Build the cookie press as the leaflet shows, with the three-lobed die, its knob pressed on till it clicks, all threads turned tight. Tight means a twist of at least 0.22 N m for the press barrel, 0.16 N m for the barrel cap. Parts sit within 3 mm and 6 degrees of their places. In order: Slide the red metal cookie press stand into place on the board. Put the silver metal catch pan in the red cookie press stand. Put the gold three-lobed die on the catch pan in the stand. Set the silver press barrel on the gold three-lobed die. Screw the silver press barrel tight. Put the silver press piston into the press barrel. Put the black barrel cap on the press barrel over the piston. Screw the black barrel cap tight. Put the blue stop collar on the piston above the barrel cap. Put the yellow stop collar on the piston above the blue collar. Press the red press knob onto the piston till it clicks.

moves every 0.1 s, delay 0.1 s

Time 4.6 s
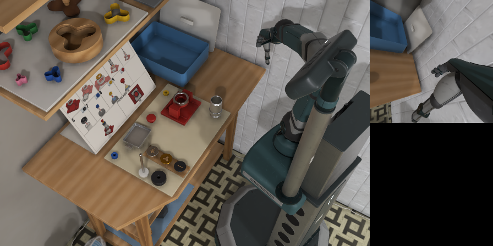C554 R574803563500600500484500599096t515488623i521606624m504606625e595716454

hold
R500499500
R500496500e500496500
R500492500e500491500
R500488500e500486501
R500484500e500483500
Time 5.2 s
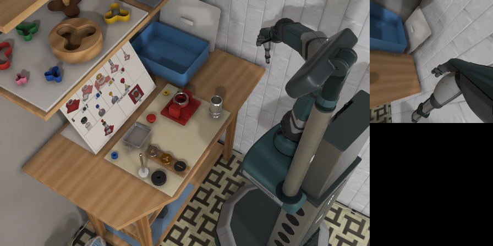C554 R574800563500600500484500599096t515488623i521606624m504606625e595713454

R500480500e500481500
R500477500e500480499
R500474500e500480498
R500476500e500480499
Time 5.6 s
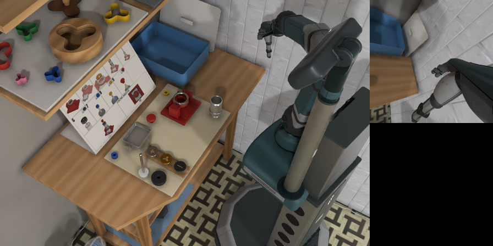C554 R574791563500600500484500599096t515488623i521606624m504606625e595704454

R500478500e500480500
R500480500e500480500
R500481500e500480501
R500481500e500480501
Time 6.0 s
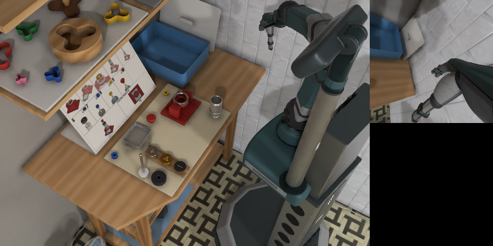C554 R574781563500600500484500599096t515488623i521606624m504606625e595695454

R500479500e500480500
R500480500e500480500
R500481500e500480501
R500480500e500480500
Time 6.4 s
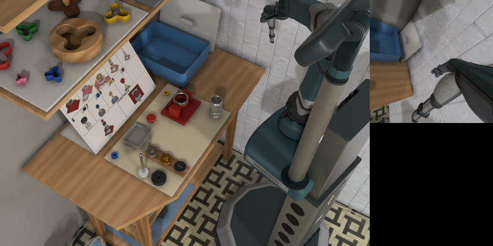C554 R574772563500600500484500599096t515488623i521606624m504606625e595686454

R500480500e500480500
R500480500e500480501
R500479500e500479500
R500480500e500479500
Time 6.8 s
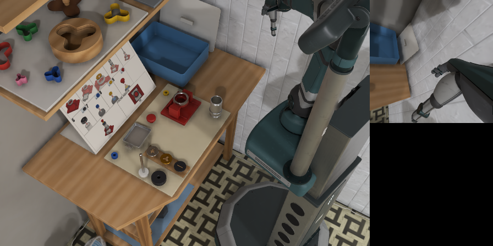C554 R574762563500600500484500599096t515488623i521606624m504606625e595677454

R500479500e500479500
R500480500e500479501
R500479500e500479501
R500479500e500479500
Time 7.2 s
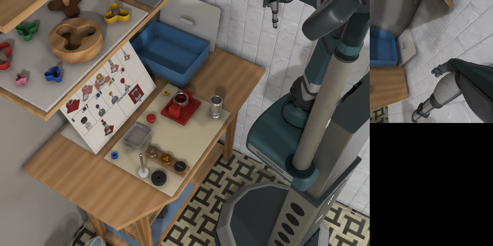C554 R574755563500600500484500599096t515488623i521606624m504606625e595668454

R500479500e500479500
R500478500e500479500
R500479500e500479500
R500480500e500479501
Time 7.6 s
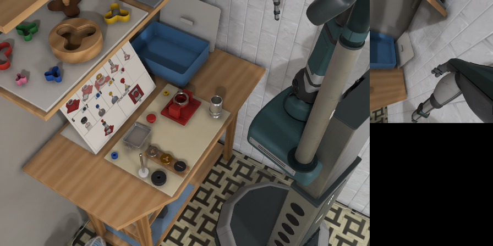C554 R574745563500600500484500599096t515488623i521606624m504606625e595659454

R500479500e500479501
R500479501e500479500
R500481500e500480501
R500481500e500480500
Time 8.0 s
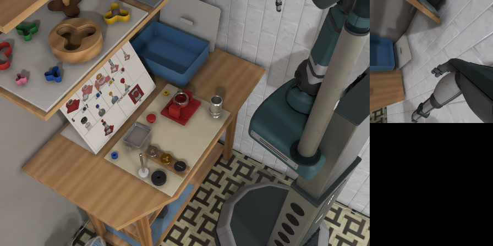C554 R574735563500600500484500599096t515488623i521606624m504606625e595650454

R500482500e500480501
R500485500e500480503
R500490500e500484502
R500494500e500492501
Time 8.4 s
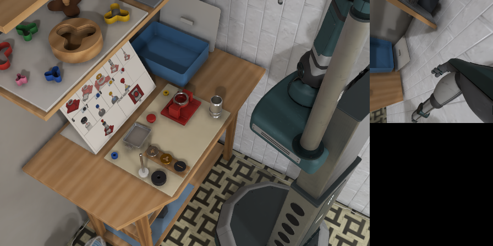C554 R574729563500600500484500599096t515488623i521606624m504606625e595641454

hold
R500499500
hold
hold
R488510492497501503500
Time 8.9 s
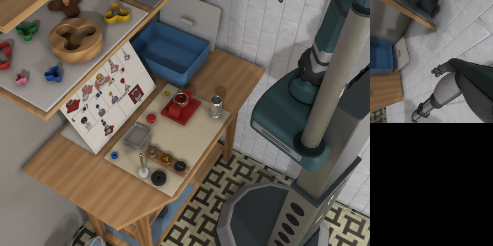C554 R574728563500600500484500599096t515488623i521606624m504606625e595641455

R475520482494502506500
R466528476492502507500
R460533472491502508500
R457534471491502508500
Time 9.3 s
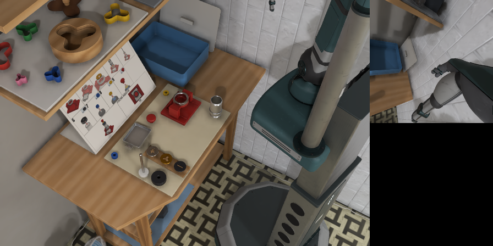C554 R561740553490599489487509599096t515488623i521606624m504606625e596641458

R455534470490502507500
R454535470489501506500
R454536470489501505500
R455537469490502504500
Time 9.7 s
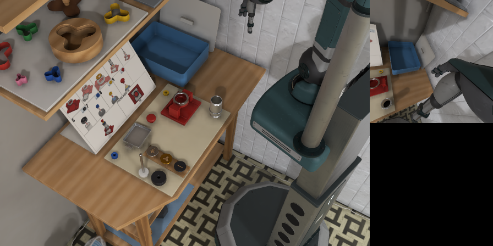C554 R542755540482595475488523596096t515488623i521606624m504606625e592640469

R458539467490502503500
R462542466491502502500
R467546467492502501500
R472550467492502501500
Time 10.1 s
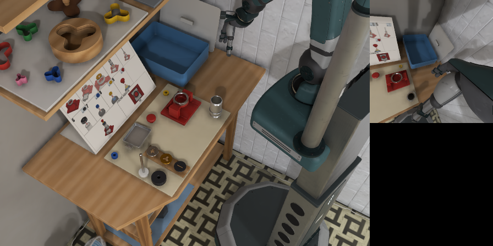C554 R528770528478591463489535593096t515488623i521606624m504606625e578643484

R477551467493501500500
R481550469494501500500
R483547471495501500500
R486541475496501499500
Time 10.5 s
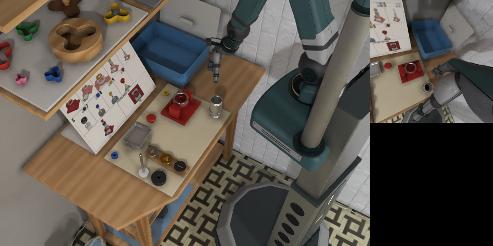C554 R519792514478587455491544589096t515488623i521606624m504606625e556653496

R489532480497501499500
R494519488
hold
R500500499500500500500
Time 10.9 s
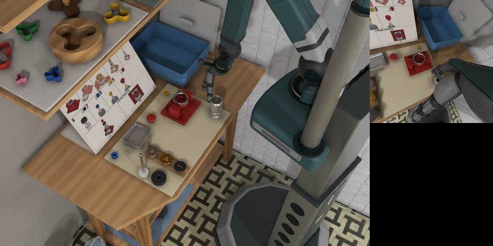C554 R515804508479585452492548587096t515488623i521606624m504606625e547660498

R500499500
hold
hold
hold
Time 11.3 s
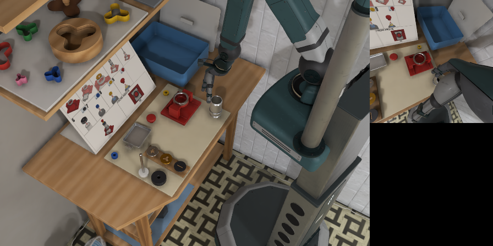C554 R515804507479585452492548587096t515488623i521606624m504606625e547660498

R495504502502488497500t500511501i500489501m500488500
R489508504504474495500
R484510506505466493500t500513501i500487501m500488500
R483511506505462493500t500512500i500489500m500488500
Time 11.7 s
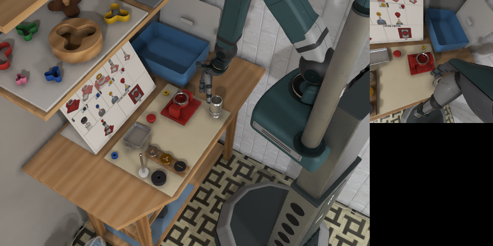C554 R512807509501588452467545583080t515499624i521594626m504595625e543663499

R483512505505460493500t500506501i500496500m500498500
R483512504505459493500t501524499i500485500m500492500
R483512503504459494500t500503500i500499500m500499500
R484512503504459494500t501521497i500487499m500491499
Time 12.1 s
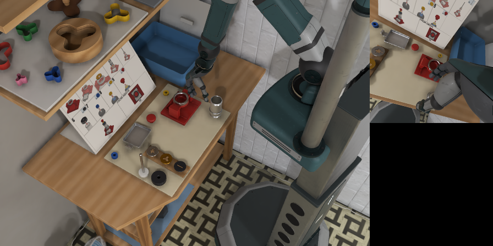C554 R507811512532589467433546558056t516514625i521583626m504588625e537669500

R485512503504459494500t499492500i500504500m500499500
R486513503503459495500i500503500
R487513502503459495500
R487512502502459495500
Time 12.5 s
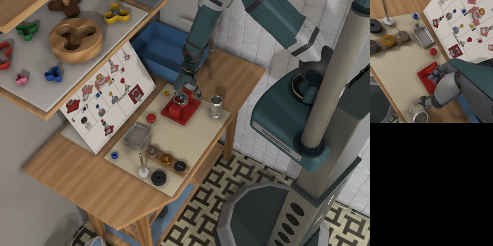C554 R500818514552586503414551505059t515510625i521584626m504585625e530677500

R487512503502459495500
R488513503502459496500
R488513503501459496500
R489512503501459496500
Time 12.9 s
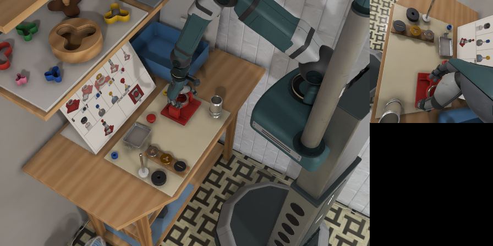C554 R495823517545582536431558456061t515509625i521585626m504585625e524684498

R490512504500461496500
R491511504500463496500
R493510504499469497500
R494507503499476498500
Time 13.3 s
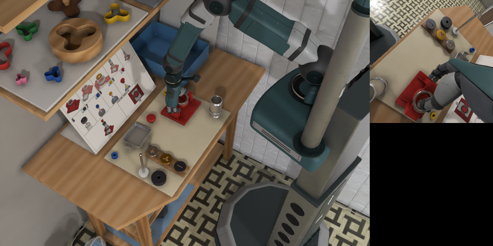C554 R490827519527580554463560429061t515509625i521585626m504586625e521690498

R496504502500487499500
R499501501500496500500
hold
hold
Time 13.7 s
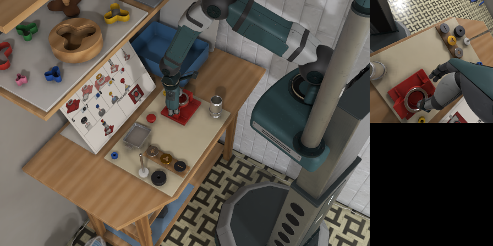C554 R488829520518580557476560424061t515509625i521585626m504586625e520691498

R502510500
R502520500
R502524500
R501523500
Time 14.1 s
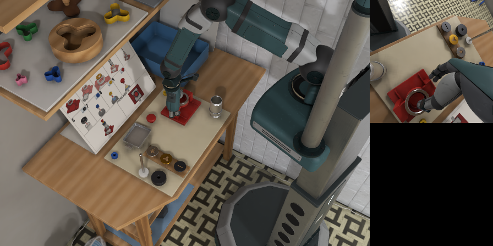C554 R489835520519580557476560424061t515509625i521585626m504586625e518697499

R501520500
R501516500
R500508500
hold
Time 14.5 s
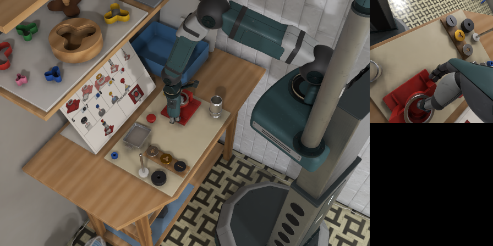C554 R489843520519580557476560424061t515509625i521585626m504586625e516703500

R500500500
Rt501505500i500495500m500494500
Rt501511500i500489500m500488500
Rm500488500
Rt500499500i500492500
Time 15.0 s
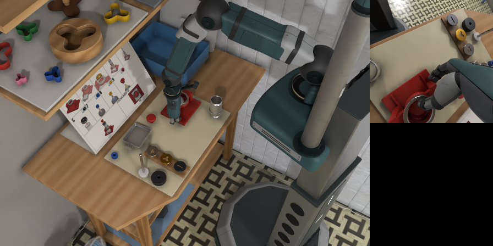C554 R489843520518580557476560424050t515513625i521576626m504580626e516703500

Rt501515497i500493498m500494498
Rt503534491i499484495m500489496
Rt504547484i499477492m501485495
Rt504543486i499482494m501482495
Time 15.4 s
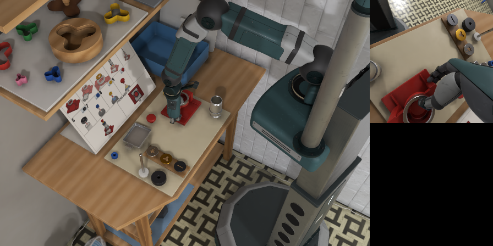C554 R489842521518580557476560424039t514518624i521562622m503582625e517703500

Rt505544484i500486495m501474493
Ri500492497m502471492
Ri500495498
Rt506542483i499498500
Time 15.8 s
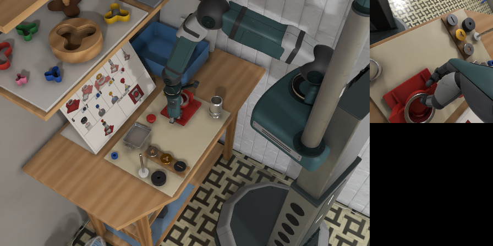C554 R489842520518580557476560424034t514520624i521554620m503583625e517702500

hold
R500501498500505500500
R499501497500511500500t505540485
R498500496500516500500t506539486i500499500
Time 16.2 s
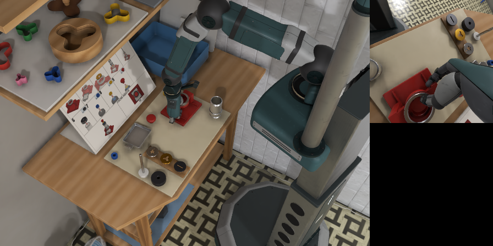C554 R489842520521580557472560425034t513520624i521554621m503584626e517702500

R498500495500518500500t507538487i499500500m502474494
R498500495500518500500t508535488i500502501m501476495
R498500495500518500500t510533489i500503501m500477495
R498500494500518500500t512532490i500505501m500478495
